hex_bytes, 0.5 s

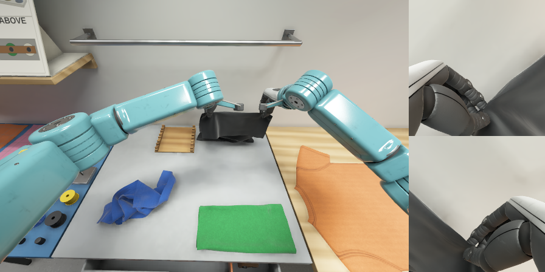R 215 347 462, 0 98 20, 1 -20 98, 0, tips 16 42 123, 20 56 125, 4 53 124. L 19 348 465, 0 98 20, -1 20 -98, 0, tips 15 -42 123, 22 -55 125, 4 -55 124. Base. Head 0 45. Camera 1292, 0 71 71, 100 0 0

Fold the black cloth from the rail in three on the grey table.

80382B5CC7178037FFFED8008008008008008008008008007FC7D35C78E6803800FFF800800800800800800800800800800800800800800
